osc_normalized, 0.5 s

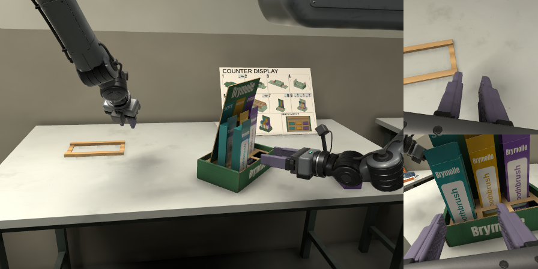R 164 35 109, 72 68 -12, 68 -73 -6, 74. L 392 438 146, 68 -13 -72, -33 -93 -14, 26. Base. Camera -641 396 481, 92 -18 -34, -18 -98 3

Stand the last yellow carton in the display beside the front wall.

[0.097, -0.500, -0.060, -0.186, 0.546, -0.071, -0.57, 0.000, 0.000, 0.000, 0.000, 0.000, 0.000, 0.45, 0.000, 0.000, 0.000]
